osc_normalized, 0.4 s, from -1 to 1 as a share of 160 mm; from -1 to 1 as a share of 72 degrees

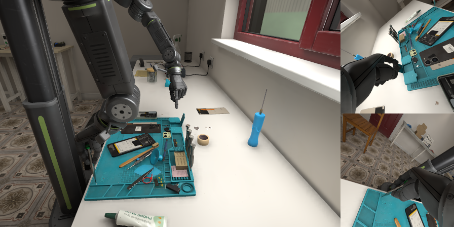R 102 -435 842, -3 0 -100, -86 51 3, 2, tips 12 32 104, 20 46 106, 5 47 106, -8 34 52, -18 34 47. L 421 -119 842, -6 0 -100, -13 99 1, 0, tips 28 -65 79, 24 -89 104, 5 -33 54, -8 -32 49, -18 -31 46. Base. Camera 189 -866 1180, 24 86 -45, 96 -26 2

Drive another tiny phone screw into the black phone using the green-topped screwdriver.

[-0.001, -0.005, 0.012, 0.000, 0.000, 0.000, 1.00, 0.000, 0.000, 0.000, 0.000, 0.000, 0.000, 0.000, 0.000, 0.000, 0.000, 0.000, 0.000, 0.000, 0.000, 0.000, 0.000, 0.000, 0.000, 0.000, 0.000, 0.000, 1.00, 0.000, 0.000, 0.000, 0.000, 0.000, 0.000, 0.000, 0.000, 0.000, 0.000, 0.000, 0.000, 0.000, 0.000, 0.000, 0.000, 0.000, 0.000]
